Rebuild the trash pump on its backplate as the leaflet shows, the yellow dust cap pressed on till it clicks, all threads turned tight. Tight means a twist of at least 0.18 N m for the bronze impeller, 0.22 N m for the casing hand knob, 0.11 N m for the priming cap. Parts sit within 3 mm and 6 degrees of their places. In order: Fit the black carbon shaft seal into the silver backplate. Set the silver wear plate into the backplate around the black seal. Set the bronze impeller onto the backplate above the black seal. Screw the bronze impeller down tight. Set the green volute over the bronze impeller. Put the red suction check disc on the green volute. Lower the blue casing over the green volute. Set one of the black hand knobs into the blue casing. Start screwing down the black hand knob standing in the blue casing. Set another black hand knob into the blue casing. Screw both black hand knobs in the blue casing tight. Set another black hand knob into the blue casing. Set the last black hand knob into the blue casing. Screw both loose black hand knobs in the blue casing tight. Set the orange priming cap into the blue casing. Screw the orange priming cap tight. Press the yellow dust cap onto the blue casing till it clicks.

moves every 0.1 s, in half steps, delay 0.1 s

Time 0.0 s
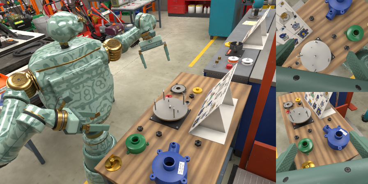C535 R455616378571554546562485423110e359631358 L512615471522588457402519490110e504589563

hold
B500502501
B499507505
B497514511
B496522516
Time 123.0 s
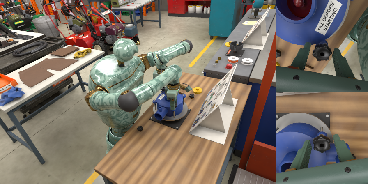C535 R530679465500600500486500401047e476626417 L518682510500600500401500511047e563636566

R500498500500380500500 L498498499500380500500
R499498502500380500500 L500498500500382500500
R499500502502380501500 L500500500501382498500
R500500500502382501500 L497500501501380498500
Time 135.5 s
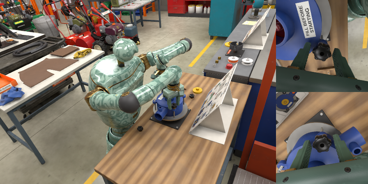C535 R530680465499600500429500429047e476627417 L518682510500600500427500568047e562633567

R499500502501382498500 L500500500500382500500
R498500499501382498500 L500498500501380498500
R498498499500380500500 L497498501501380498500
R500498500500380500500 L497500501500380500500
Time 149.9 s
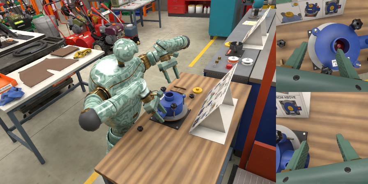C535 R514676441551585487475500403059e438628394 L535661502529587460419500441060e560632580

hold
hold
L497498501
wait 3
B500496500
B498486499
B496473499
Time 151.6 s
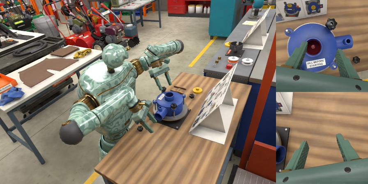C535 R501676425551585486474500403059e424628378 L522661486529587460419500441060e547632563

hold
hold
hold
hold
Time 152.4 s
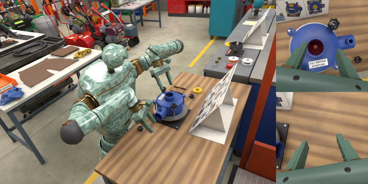C535 R498678427547587489489493401058e425628379 L526662489528588462419501442060e547634569

R470532547476420530497 L576534571513496502500
R469532545479414530500 L580544573516496499497
R468530542483412530500 L581552571518496495494
R471530539487410527500 L577560570517496497500
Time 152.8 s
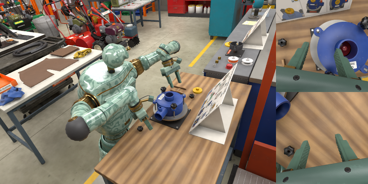C535 R492685437531595498549482415055e431626381 L542671504529592473420507440051e543642586

R471528539490408524495 L574566568517496502497
R471526539494408521500e528500512 L568574565520496510500
R471526539498408521500e530500512 L563578562522496520500
R471526539504406520500 L556582559522498529500
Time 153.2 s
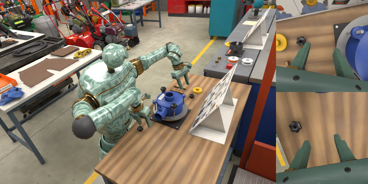C535 R486691445513599507593490465050e437627383 L557686517522597486421509439048e538649596

R471528539507406517500 L551582554521500535500
R468528542513408513500 L542570546519500529500
R466530546516410512497 L532552534513498520500
R468528542517422511497 L515528519506498510500
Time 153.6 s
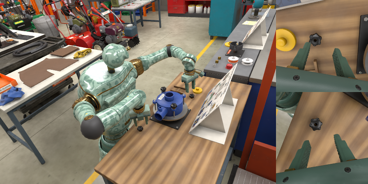C535 R480697454494598517595500530047e444631385 L566701527501600499420500440048e538653596

R475524537514440507500 L505510507
R485512522510466503500
R494504508
R497500501
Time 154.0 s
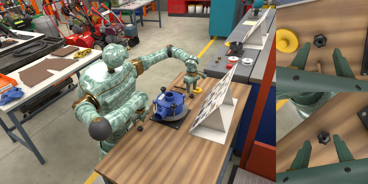C535 R477701459486597521583500556047e448635386 L566703528500600500421500439048e539653595

hold
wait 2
R500516500 L501516503500498500500
R503532499500498500500 L504534504500494500500
R504544502 L504546504502494501500
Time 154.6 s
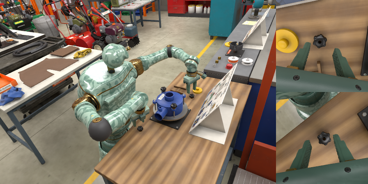C535 R477703459486597521583500556047e449637386 L567705528500600500421500439048e538654596

R504544502 L503544504500494500500
R500538500 L501540503
R498530499 L499532502
R500518500 L500518500
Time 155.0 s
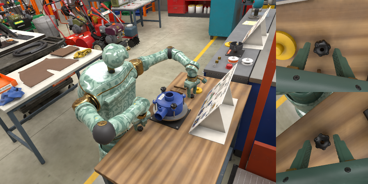C535 R477712459485597521583500556047e451642386 L567714529500600500423500436048e538657596

R500508500 L500506500
hold
hold
R497498501500500500460 L500500500500500500460
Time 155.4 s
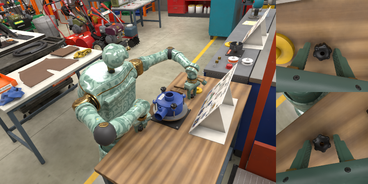C535 R478714459485597521583500556047e451642386 L567716529500600500423500436048e538657596

R497498501500500500460 L500500500500500500460
R500500500500500500464 L498498499500500500466
R500500500
hold
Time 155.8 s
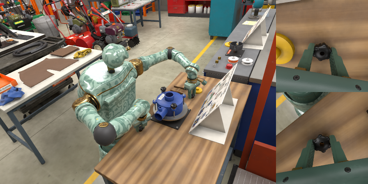C535 R477713459485597521583500556032e451642386 L567716529500600500423500436032e538657596

hold
R499476502 L499474502
R499448502500504500500 L497446501500494500500
R503420504500532500500e473452496 L495416497500466500500
R507404508500562500500e465450494 L491398491502434501500
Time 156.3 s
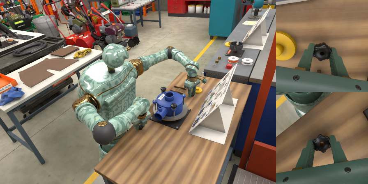C535 R478707459486597522584500554032e449637386 L567709529500600500426500433032e538655596

R513402515500582500500 L489394481502414501500
R519410521500588500500 L484404474502406501500
R523418525500590500500 L478416467501402503500e518470469
R526424529500592500500 L476422463499402502500e516464463
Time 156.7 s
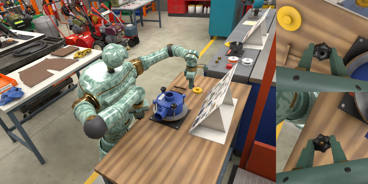C535 R481687462501597526600500498032e444627386 L565688525500600500479500402032e541648590

R529430532500592500500 L474428458500402500500e519470458
R532434538500592500500 L470434452500404500500
R535442542500592500500 L467444446501404503500
R542442546498592499500 L464446437501402503500
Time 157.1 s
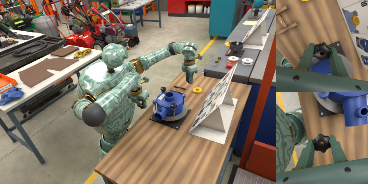C535 R487673469516597520578500437032e447616395 L559674515500600500548500412032e545643580

R546448552499592497500e527432585 L456452431500402500500e517468430
R550454556501588498500e529438595 L452458425500406500500e513464428
R544472555501572498500 L457474429500422500500e510472431
R533492550501552498500 L466494438499442502500e509490442
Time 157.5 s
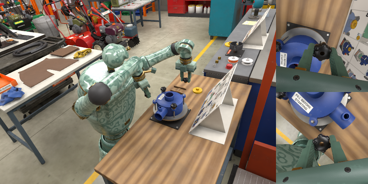C535 R497662480525597506525500403032e453603414 L550664500500600501592500462032e548636566

R518514531500530500500 L480518463499466502500e508510470
R505526512500512500500 L491530487
R499522502 L498524499498496499500
hold
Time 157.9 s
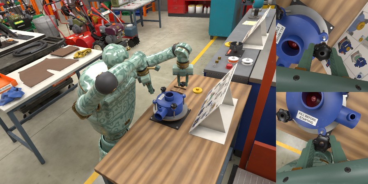C535 R501666486525597501506500400032e457603420 L547668494500600500598501482032e550639562

hold
hold
R506512501 L503512499
R512526504 L504526500
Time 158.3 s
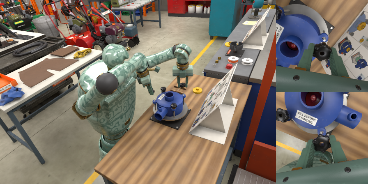C535 R500666486526597502506500400032e457604420 L547669494500600500598500482032e550639562

R515534505 L506536501
R512534504 L504536500
R505530503501500498500 L502532501
R500528500 L500528500
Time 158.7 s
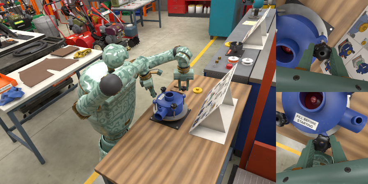C535 R503673486525597501506500400032e461607420 L548676494500600500598500482032e551644563

R499526502 L500526500
R497524501 L499522502
R498516499 L499512502
hold
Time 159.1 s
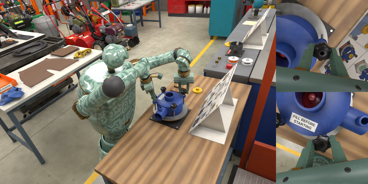C535 R504679486526596502506500400032e463609420 L548681494500600500598500482032e551647563

R497500501
hold
hold
R497502501 L499502502
R497504501
L500504500502500501500
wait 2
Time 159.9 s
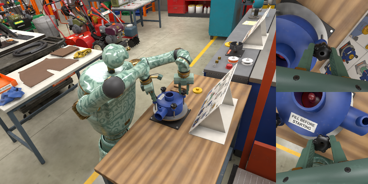C535 R504679486527596502506500400032e463609420 L548682494500600500598500482032e551647563

R498502499501500503516
R498500499498498504500
R500498500496480509500
R499498502490458515500
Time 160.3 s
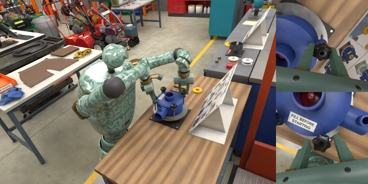C535 R503679486525597502508499400048e463609420 L548682494500600500598500482032e551647563

R499500502488440523500
R498500499488428528500
R498500499491418527500
R497500501495412520500
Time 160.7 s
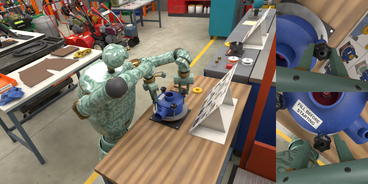C535 R503679486507600501551497414048e467612423 L548682494500600500598500482032e551647563

R499500502497408510500
R500500500498402504500
R501500498500400500500
R500502500500400500500
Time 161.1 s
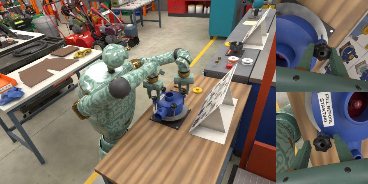C535 R503679486500600500594500465048e468614424 L548682494500600500598500482032e551647563

R500502500500400500500
R500500500500402500500
R500500500502416501500
R500500500502434501500
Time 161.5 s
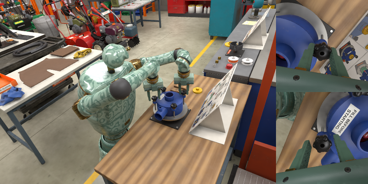C535 R503680486500600500594500534048e469615423 L548682494500600500598500482032e551647563

R500500500500462500500
R498500499500486500460
R500500500500498500460
R500500500500500500463
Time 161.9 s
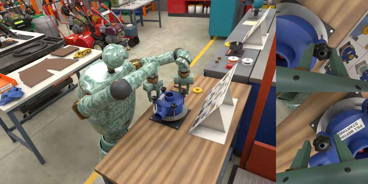C535 R503680486500600500583500556032e469615423 L548682494500600500598500482032e551647563

hold
hold
hold
R498500499500546500500 L497502501500546500500
R500500500500590500500 L497500501500592500500
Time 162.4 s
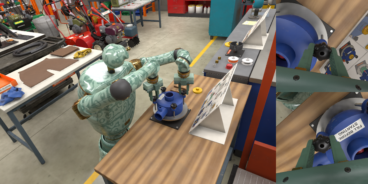C535 R503680486500600500589500546032e469615423 L548682494500600500596500472032e551647564

R500500500500610500500 L498500499500616500500
R500502500498612499500 L498500499500618500500
R500502500498612499500 L500500500500616500500
R501502498500612500500 L500500500500616500500
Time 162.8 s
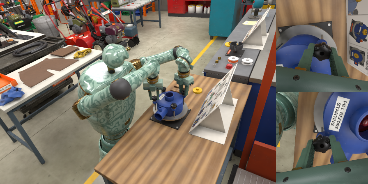C535 R503680486500600500595500468032e469614424 L548682494500600500544500410032e550643565

R501502498497612501500e496490507 L500500500500616500500
R501502498497612501500 L500500500498616499500
R501502498497612501500 L500500500498616499500
R501502498497612501500 L499500497498616499500
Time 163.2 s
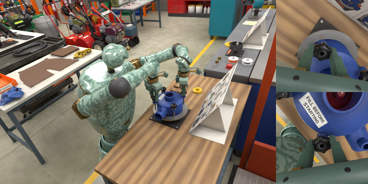C535 R503680486500600501543500410032e468613424 L548682494500600501463500407032e549639566

R501502498497612501500 L499500497498618499500
R499502497497612501500 L499500497498618499500
R499502497497612501500 L499500497498616499500
R499502497499612502500 L499500497498616499500
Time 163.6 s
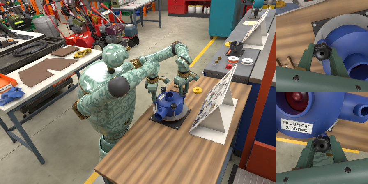C535 R503680486501600501465501406032e467611425 L548682494500600501406500466032e548636566

R499502497499612502500 L499500497497618501500
R499502497497612501500e494486513 L499500497497616501500
R499502497499612502500 L497500496497616501500
R499502497499610502500 L497500496497616501500
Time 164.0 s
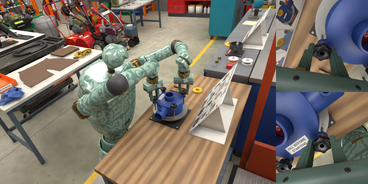C535 R503680486501600501408501460032e466609426 L548682494500600501412500547032e547633566

R499502497499610502500 L497500496497618501500
R499502497499612502500 L497500496499618502500
R499502497499612502500 L497500496499616502500
R499502497499606502500 L497500496499608502500
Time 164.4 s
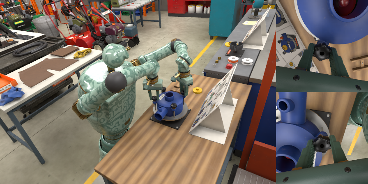C535 R503680486501600500408501538032e464607427 L548682494501600501476499597032e547631566

R499502497499568502500 L496500498499570502500
R499500497499526502500 L496500498499528502500
L496500498499506502500
hold
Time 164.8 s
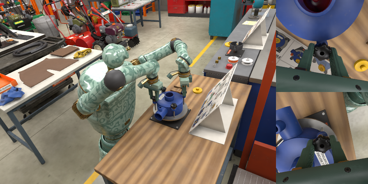C535 R503680486501600500423501564032e464605428 L548682494501600501507499600032e546630567

hold
R499500497499500502515 L496500498499498502515
hold
R498500499
